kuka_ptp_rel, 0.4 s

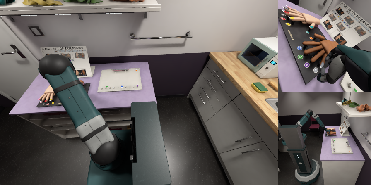R joints 57 42 107 -6 7, 389 -478 48, 6 4 -100, 46 -89 -1, 16, tips 17 25 106, 17 69 108, 6 43 74. Torso joints 656. Base. Head -94 52. Camera -65 97 781, -4 -62 -78, -100 7 0

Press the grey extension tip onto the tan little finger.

PTP_REL {A1 0.24, A2 -2.03, A3 1.03, A4 0.99, A5 0.21}
GRIP(16.2)
